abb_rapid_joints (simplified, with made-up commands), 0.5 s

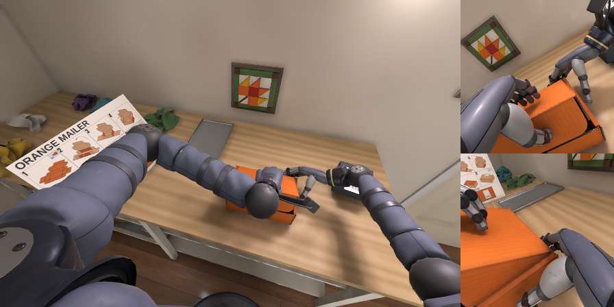R joints 48 18 -51 48 106 -67 -28, 565 -40 53, -53 51 -67, 69 72 0, 96, tips 15 -12 123, 21 107 124, 4 106 125, -13 106 121, -28 104 102. L joints 70 25 -99 121 15 -91 109, 479 13 138, 23 -12 -96, -97 -11 -22, 59, tips 15 -11 125, 21 -84 125, 4 -84 125, -13 -85 122, -27 -87 109. Torso joints 768. Base. Camera 124 29 659, 63 25 -73, 37 -93 0
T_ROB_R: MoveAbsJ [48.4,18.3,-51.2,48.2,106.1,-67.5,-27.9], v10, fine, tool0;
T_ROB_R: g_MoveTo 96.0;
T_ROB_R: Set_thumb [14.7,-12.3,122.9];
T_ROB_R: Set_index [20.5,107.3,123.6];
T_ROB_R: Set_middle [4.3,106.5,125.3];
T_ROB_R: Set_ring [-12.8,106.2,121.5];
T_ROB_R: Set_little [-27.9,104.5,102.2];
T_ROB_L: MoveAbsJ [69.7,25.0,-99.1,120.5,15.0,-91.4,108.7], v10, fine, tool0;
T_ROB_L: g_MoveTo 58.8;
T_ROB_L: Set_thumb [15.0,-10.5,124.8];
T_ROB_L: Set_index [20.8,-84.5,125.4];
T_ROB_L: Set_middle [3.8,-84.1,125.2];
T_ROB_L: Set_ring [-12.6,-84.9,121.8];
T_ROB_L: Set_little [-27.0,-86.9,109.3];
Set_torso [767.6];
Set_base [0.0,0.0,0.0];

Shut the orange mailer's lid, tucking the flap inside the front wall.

T_ROB_R: MoveAbsJ [48.4,18.3,-51.3,48.1,106.2,-67.7,-28.1], v10, fine, tool0;
T_ROB_R: g_MoveTo 95.5;
T_ROB_R: Set_thumb [14.8,-12.4,123.5];
T_ROB_R: Set_index [22.5,101.4,125.5];
T_ROB_R: Set_middle [4.4,106.7,125.3];
T_ROB_R: Set_ring [-12.8,106.4,121.4];
T_ROB_R: Set_little [-28.2,103.9,103.0];
T_ROB_L: MoveAbsJ [69.3,25.1,-100.0,118.8,12.4,-89.9,108.6], v30, fine, tool0;
T_ROB_L: g_MoveTo 45.5;
T_ROB_L: Set_thumb [15.0,-14.5,123.8];
T_ROB_L: Set_middle [4.0,-83.7,125.2];
T_ROB_L: Set_ring [-12.6,-85.0,121.8];
